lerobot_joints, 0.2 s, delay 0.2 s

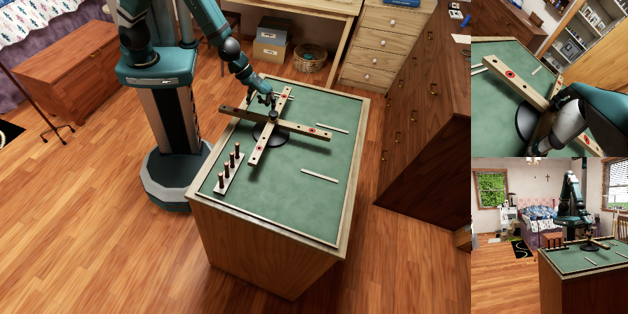R joints -66 22 123 -4 0, 261 479 120, 1 3 -100, 42 91 4, 58, tips 15 -3 124, 17 97 125, 6 43 74. Torso joints 650. Base. Camera 1005 405 767, -61 -2 -79, -2 100 -1
{"j1.pos": -65.5, "j2.pos": 22.4, "j3.pos": 122.5, "j4.pos": -4.0, "j5.pos": 0.1, "grip.pos": 60, "thumb_x.pos": 15.3, "thumb_y.pos": -2.9, "thumb_z.pos": 124.3, "index_x.pos": 17.3, "index_y.pos": 96.7, "index_z.pos": 125.4, "middle_x.pos": 6.4, "middle_y.pos": 43.0, "middle_z.pos": 73.7, "t1.pos": 649.8, "forward.pos": 0.0, "left.pos": 0.0, "turn_left.pos": 0.0}

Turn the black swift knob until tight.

{"j1.pos": -64.9, "j2.pos": 25.2, "j3.pos": 117.4, "j4.pos": -1.5, "j5.pos": -0.1, "grip.pos": 63, "thumb_x.pos": 15.3, "thumb_y.pos": -2.8, "thumb_z.pos": 124.4, "index_x.pos": 13.2, "index_y.pos": 101.0, "index_z.pos": 124.4, "middle_x.pos": 6.4, "middle_y.pos": 43.4, "middle_z.pos": 73.5, "t1.pos": 649.8, "forward.pos": 0.0, "left.pos": 0.0, "turn_left.pos": 0.0}
